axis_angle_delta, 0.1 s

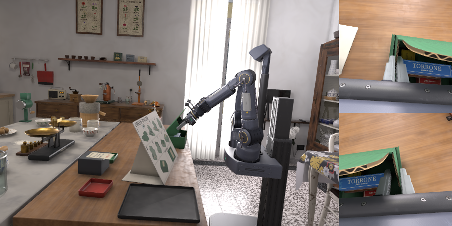R 500 -93 137, 72 -1 -69, -5 -100 -3, 18. L 502 106 137, 72 0 -69, 3 -100 3, 2. Base. Camera 375 1660 463, 12 -98 -15, -99 -13 6

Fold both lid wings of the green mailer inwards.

right position: -0.1 -0.1 0.0; rotation: 0.35 0.87 -0.35 0.1
left position: 0.0 0.0 0.0; rotation: -0.86 0.28 -0.43 0.2; gripper: 0.0
base: 0.0 0.0 0.0
